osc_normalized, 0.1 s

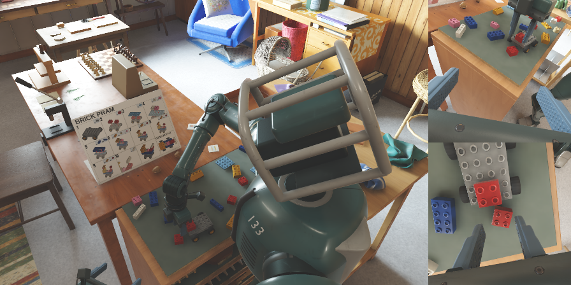R 350 -246 84, 0 0 -100, -60 80 0, 43. L 485 -21 149, -30 -84 -45, -94 34 0, 110. Base. Camera 169 450 1055, 6 -77 -64, -100 -7 -1

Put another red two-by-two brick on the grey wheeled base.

[0.015, 0.012, -0.045, 0.001, 0.001, -0.190, 0.22, 0.000, 0.000, 0.000, 0.000, 0.000, 0.000, -1.00, 0.000, 0.000, 0.000]
